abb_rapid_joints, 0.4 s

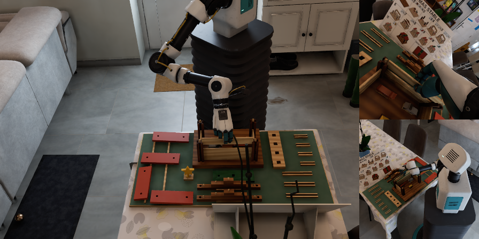R joints -21 48 119 10 -72 66, 361 -443 162, 2 0 -100, 77 -63 1, 2, tips 15 36 124, 24 54 125, 5 52 125, -10 43 55, -22 42 51. Torso joints 440. Base. Camera 1121 -1241 1254, -60 45 -66, 66 75 -9
MoveAbsJ [-20.8,47.7,119.0,9.7,-71.5,66.3], vmax, fine, tool0;
g_MoveTo 1.7;
Set_thumb [14.7,36.3,124.3];
Set_index [23.6,53.9,125.5];
Set_middle [5.4,51.9,124.9];
Set_ring [-10.0,43.3,55.5];
Set_little [-21.8,41.7,50.8];
Set_torso [439.8];
Set_base [0.0,0.0,0.0];

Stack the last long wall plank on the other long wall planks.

MoveAbsJ [-20.1,45.7,117.5,8.7,-70.7,64.7], vmax, fine, tool0;
g_MoveTo 0.0;
Set_thumb [14.0,46.7,121.1];
Set_index [22.2,49.2,124.0];
Set_middle [5.2,44.6,121.1];
Set_ring [-10.3,42.8,55.6];
Set_little [-21.4,41.7,50.7];
Set_base [0.0,-0.2,0.0];
